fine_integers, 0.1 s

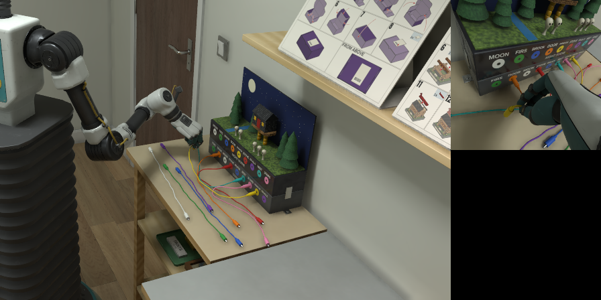R 446 -443 83, 32 -2 -95, -6 -100 0, 0, tips 14 46 123, 23 53 125, 5 52 126, -10 43 56, -22 42 51. Base. Camera -1310 -1098 1067, 84 25 -47, 33 -94 8
44581,-44322,8309,30869,-993,5134,0,1401,4604,12343,2265,5310,12536,477,5235,12555,-1026,4326,5594,-2208,4199,5112,0,0,0

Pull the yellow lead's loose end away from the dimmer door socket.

44397,-43040,6722,31149,3509,5313,58,1712,6501,11467,2137,4409,12155,523,4171,11999,-1036,4348,5556,-2171,4198,5117,4,-8,-2
